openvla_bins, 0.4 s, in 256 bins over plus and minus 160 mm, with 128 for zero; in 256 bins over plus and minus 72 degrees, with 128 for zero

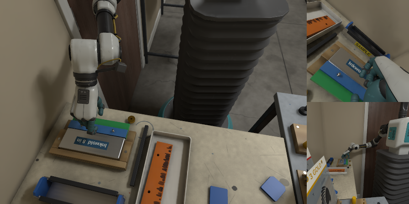R -175 66 621, 5 57 82, -12 82 -57, 24, tips 17 20 106, 16 74 108, 6 44 74, -10 41 66, -22 39 59. Base. Camera 610, -2 -57 -82

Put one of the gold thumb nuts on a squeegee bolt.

128 127 128 128 126 129 64 128 128 128 128 128 128 128 128 128 128 128 128 128 128 128 128 128 128
